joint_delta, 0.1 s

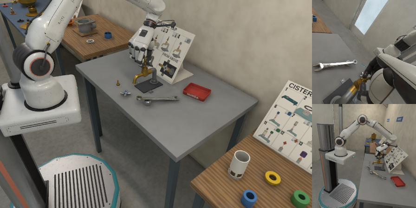R joints -24 37 82 -52 121 122, 537 143 981, -3 -1 -100, -74 -67 4, 5, tips 24 44 155, 26 79 157, 9 62 96, -14 57 85, -30 57 77. Torso joints 561. Base. Camera 223 -875 1570, 28 73 -62, 94 -33 4

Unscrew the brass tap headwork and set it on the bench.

R449448588437381413495t502510496i501491495m500500496r500501496l500501498 B500500500
